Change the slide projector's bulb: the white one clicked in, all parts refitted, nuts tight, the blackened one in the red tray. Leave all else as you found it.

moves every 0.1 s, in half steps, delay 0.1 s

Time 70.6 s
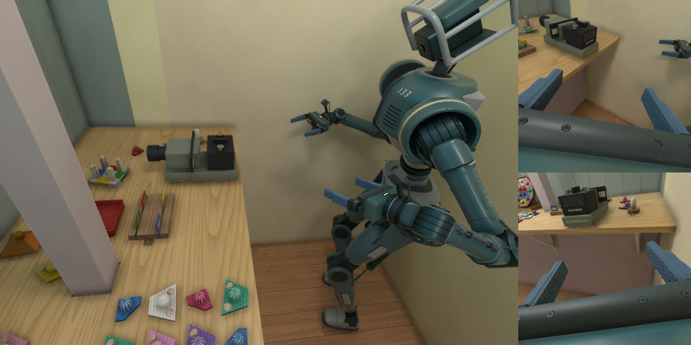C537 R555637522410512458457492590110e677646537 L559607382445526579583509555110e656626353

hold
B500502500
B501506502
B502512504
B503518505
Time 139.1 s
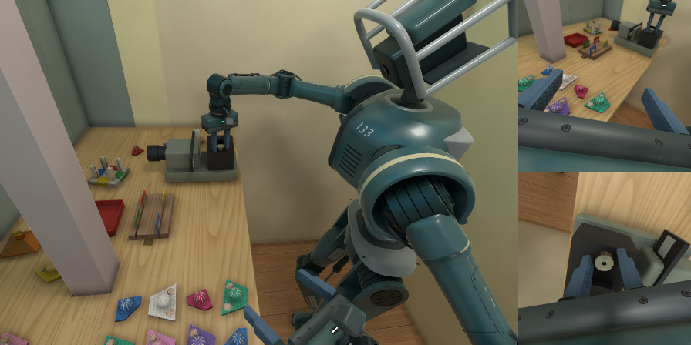C537 R476626447500600501410500457034e528583498 L512607310438526574578509562110e612625289

R500502500497612501500e500500500
R500500500499610502500
R500498500499602502481
R500500500499566502500
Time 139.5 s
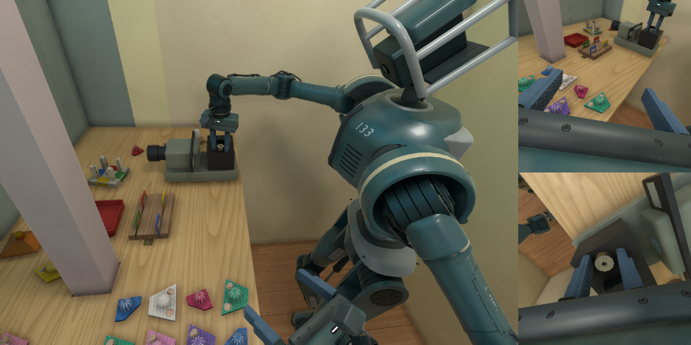C537 R476626447500600500407500536034e528584498 L512607310438526574578509562110e612625289

R500500500500518500500
R500500500500460500500
R500498500501414498500
R500498500503394499500
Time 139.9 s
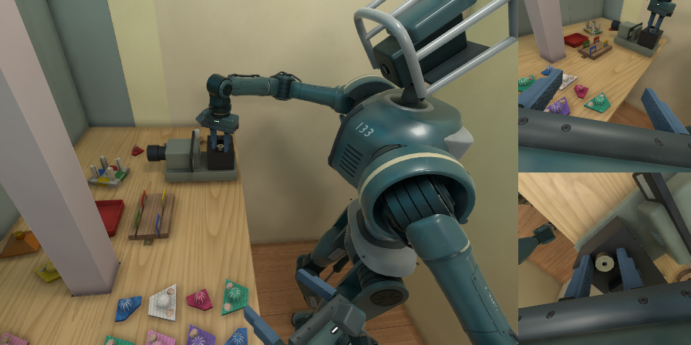C537 R476626447500600500401500515034e528584498 L512607310438526574578509562110e612625289

R500498500501390498500e498490499
R500498500501390498500
R500498500501390498500
R498498499501390498500
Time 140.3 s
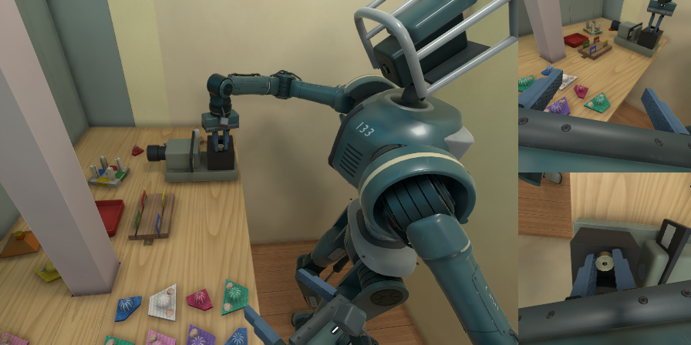C537 R476626447500600500422500438023e528583498 L512607310438526574578509562110e612625289

R498498499503390499500
R498498499503390499490e498490499
R498498499503388499500
R498498499503388497500
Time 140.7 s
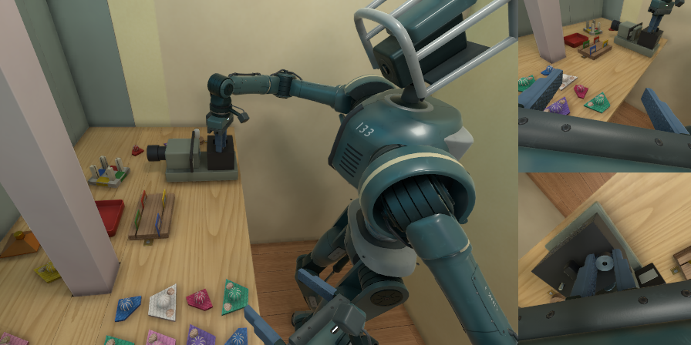C537 R476626447499600499493499400023e529582499 L513607310438526574578509562110e612625289

R498498499503390497500
R496498499503390499500e497490497
R497498497503390499500
R497498497503390499500
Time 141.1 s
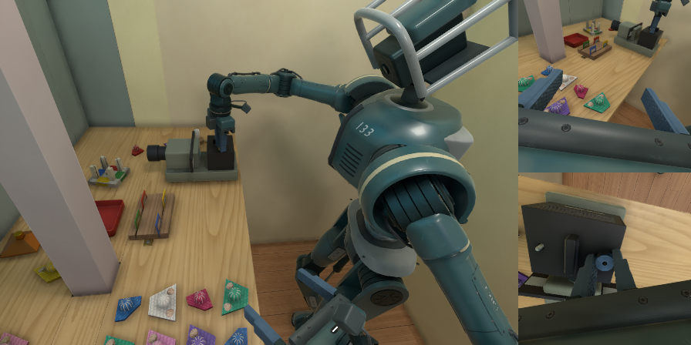C537 R476626447500600499569499427023e529581499 L513607310438526574578509562110e612624289

R497498497503390499500
R499498497502388501500
R499498497502388501500e501492503
R499498496503390499500
